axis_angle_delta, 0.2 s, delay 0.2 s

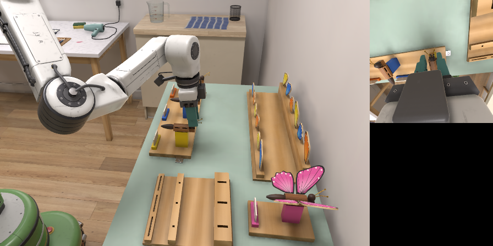R 763 20 120, 12 1 -99, -10 -99 -3, 28. Base. Camera 759 -765 638, -2 83 -56, 100 2 -2

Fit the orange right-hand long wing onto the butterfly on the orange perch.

position: -0.4 0.0 6.1; rotation: -0.88 -0.02 -0.47 0.1
base: 0.0 0.0 0.0
